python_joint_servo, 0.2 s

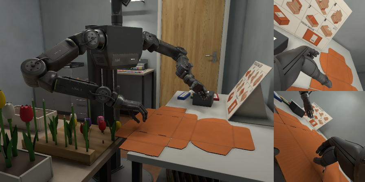R joints 7 67 -46 124 39 -15 11, 398 -156 86, 27 30 -92, 61 68 40, 13, tips 13 27 105, 17 52 105, 3 53 105, -10 53 102, -23 55 92. L joints 33 73 -66 127 2 -37 172, 483 198 165, 50 -80 -33, -67 -60 44, 81, tips 13 10 103, 18 -89 104, 4 -90 106, -11 -90 102, -24 -88 86. Torso joints 727. Base. Camera 986 -755 413, -70 68 -23, 70 72 0
right.servo_j([0.118, 1.165, -0.795, 2.168, 0.677, -0.261, 0.184])
right.gripper.move(0.013)
right.move_thumb(0.013, 0.027, 0.105)
right.move_index(0.017, 0.052, 0.105)
right.move_middle(0.003, 0.053, 0.105)
right.move_ring(-0.010, 0.053, 0.102)
right.move_little(-0.023, 0.055, 0.092)
left.servo_j([0.577, 1.266, -1.155, 2.222, 0.028, -0.651, 2.998])
left.gripper.move(0.081)
left.move_thumb(0.013, 0.010, 0.103)
left.move_index(0.018, -0.089, 0.104)
left.move_middle(0.004, -0.090, 0.106)
left.move_ring(-0.011, -0.090, 0.102)
left.move_little(-0.024, -0.088, 0.086)
torso.move(0.727)
base.move(0.000, 0.000, 0.000)

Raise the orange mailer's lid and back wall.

right.servo_j([0.074, 1.119, -0.792, 2.139, 0.625, -0.247, 0.179])
right.move_thumb(0.013, 0.026, 0.105)
right.move_little(-0.023, 0.054, 0.092)
left.servo_j([0.228, 1.159, -0.732, 2.145, 0.173, -0.575, 3.050])
torso.move(0.728)
